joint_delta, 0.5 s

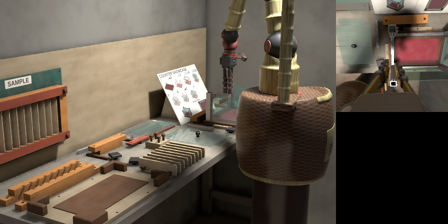R joints 48 15 31 104 0 30 -43, 364 -367 1056, 0 0 -100, -8 -100 0, 18. Torso joints 399. Base. Camera -380 1958 1556, 41 -88 -25, -91 -42 -1

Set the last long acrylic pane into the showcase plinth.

R408518488470498526447540 B500500500
